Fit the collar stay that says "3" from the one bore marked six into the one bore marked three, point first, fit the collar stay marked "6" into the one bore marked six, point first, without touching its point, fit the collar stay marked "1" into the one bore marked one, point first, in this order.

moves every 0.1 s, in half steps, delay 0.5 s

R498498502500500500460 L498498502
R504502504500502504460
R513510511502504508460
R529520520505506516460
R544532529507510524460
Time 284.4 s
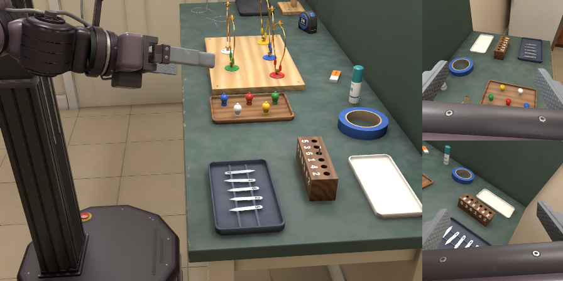C532 R491573435586532540551457425110e415483436 L523571577531529409405509470110e434571667

R552538533506514530460 L498500502
R554540535506516532460
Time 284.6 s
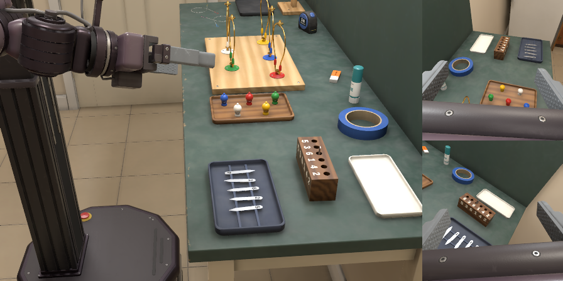C532 R492574435586533539551458425106e415482436 L523571577531529409405509470110e434571667

R554540535504516532471
R556540535504516530500
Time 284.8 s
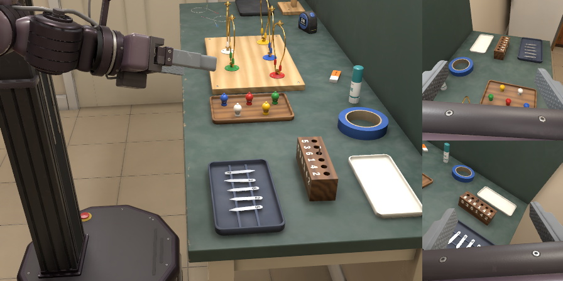C532 R495576437585537538551463423077e417482436 L523571577531529409405509470110e434571667

R556540535504518530500
R556542535504520530500
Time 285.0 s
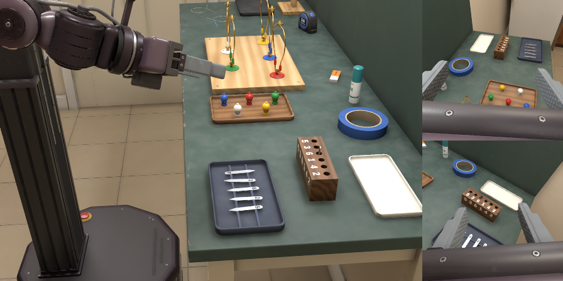C532 R501580440582546535551471419048e420480437 L523571577531529409405509470110e434571667

R556542533502522530500
R556540533502522528500
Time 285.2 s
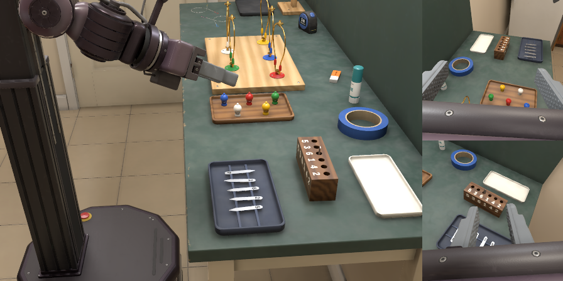C532 R508585444578555531549479416020e423479438 L523571577531529409405509470110e434571667

R554538533501522526500
R552538533499522526500e559552481
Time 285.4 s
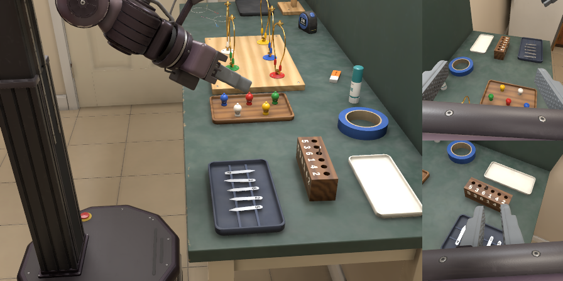C532 R514590448573563528545486412019e426481437 L523571577531529409405509470110e434571667

R548536529499522524500e565554488
R543536524499522520500e568550496
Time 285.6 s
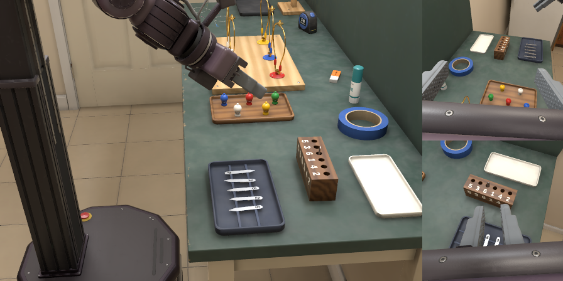C532 R521595452567571523539492408019e430484435 L523571577531529409405509470110e434571667

R541538518499520518500e579532515
R541546516499520518500e598518536
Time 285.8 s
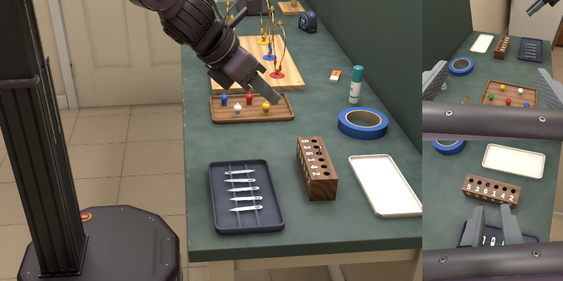C532 R528600455561577518532497405019e435489432 L523571577531529409405509470110e434571667

R541560516497520518500
R531554516497516514500
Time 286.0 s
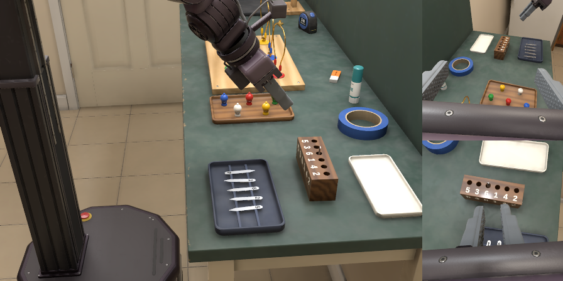C532 R533604458555583513524499403019e443495431 L523571577531529409405509470110e434571667

R517538511500510508500
R506518504500506504500
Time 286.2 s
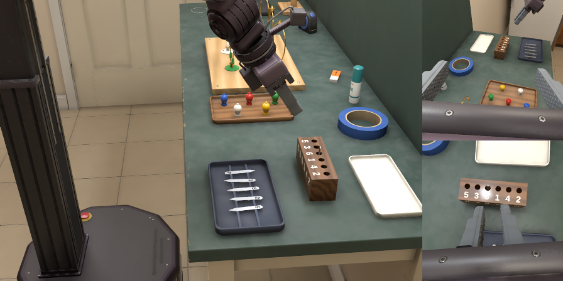C532 R538609460550586508516500401019e451499432 L523571577531529409405509470110e434571667

hold
hold
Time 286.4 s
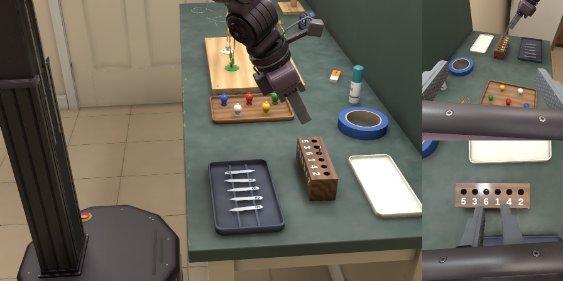C532 R543616461544590503508500400019e462500437 L523571577531529409405509470110e434571667

hold
hold
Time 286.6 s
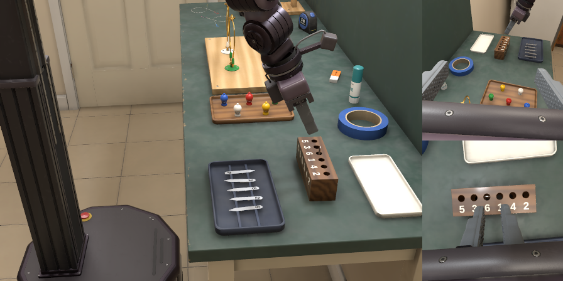C532 R546621462541591501504500400019e468502441 L524571578531529409405508470110e434571667

hold
hold
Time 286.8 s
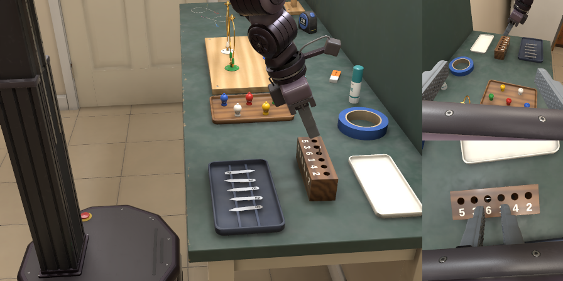C532 R546621463540592501502500400019e470502441 L523571577531529409405509470110e434571667

R496496500
hold
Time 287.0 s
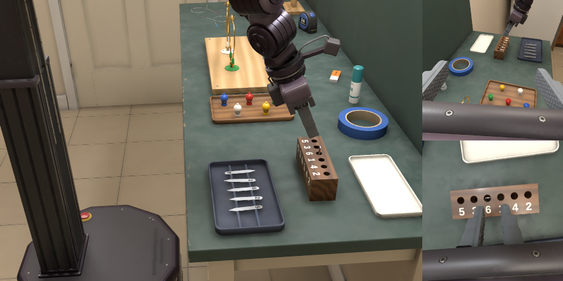C532 R546621462540592501502500400019e469502441 L523571577531529409405509470110e434571667

hold
hold
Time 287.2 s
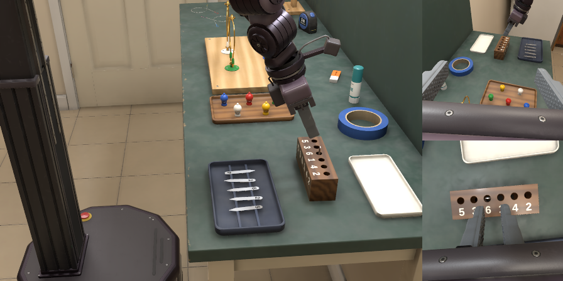C532 R546621463540592501502500400019e470502441 L523571577531529409405509470110e434571667

R498498500
L498498502
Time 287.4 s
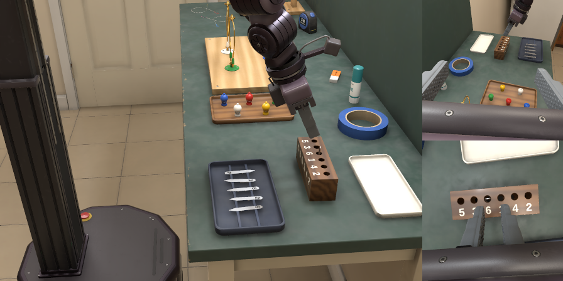C532 R546621463540592501503500400019e469502441 L523571577531529409405509470110e434571667

R498496500e500504502 Le506506498
Re496508500 Le510514501
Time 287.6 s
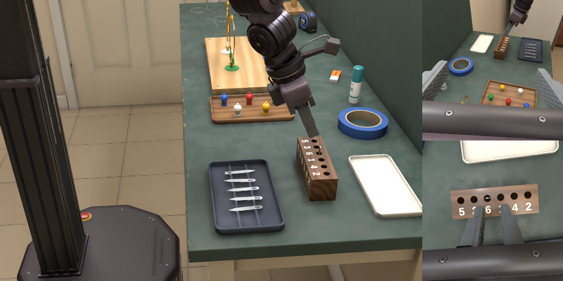C532 R546621462540592501503500400019e469502441 L523571577531529409405509470110e434571667

Re494512500 L496496500e512520501
Re492514500 Le514522501
Re490518499 Le516524501
Re488520497 Le518528501
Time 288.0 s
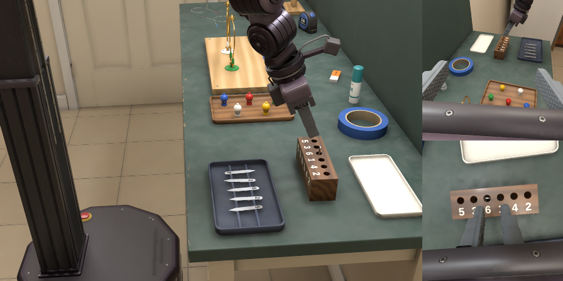C532 R546621462540592501503500400019e469503441 L523571577531529409405509470110e434571667

Re486522499 Le518530499
Re486522499 Le520530499
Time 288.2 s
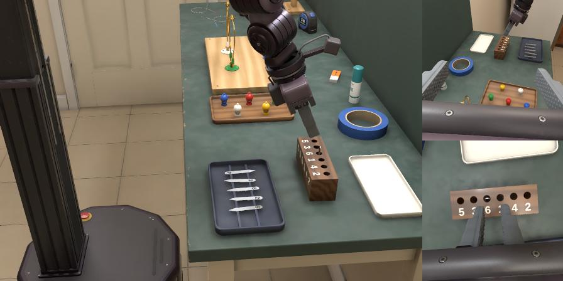C532 R546621462540592501503500400019e468504441 L523571577531529409405509470110e435573667

Re488522501 Le520530499
Re488522501 Le520528499
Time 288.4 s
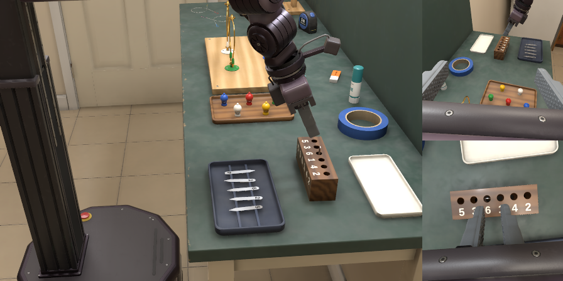C532 R546621462540592501503500400019e466506440 L523571577531529409405509470110e436576668

Re488522501 Le520528499
Re490520501 L498500502e518524499
